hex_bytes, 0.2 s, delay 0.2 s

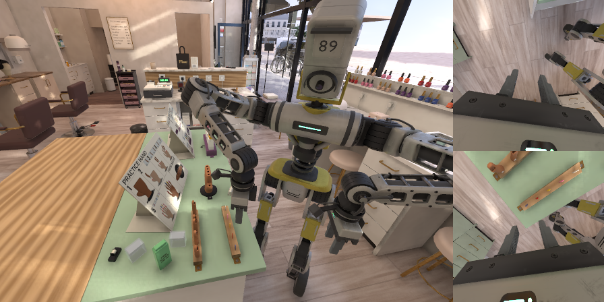R 52 489 429, 0 100 0, 18 0 98, 42. L 319 507 344, 0 100 0, 20 0 98, 42. Base. Camera 696, 1 51 86, 100 -2 0

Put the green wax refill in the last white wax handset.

A657608237FE7FD5A78FD8008008008008008009DD800800800
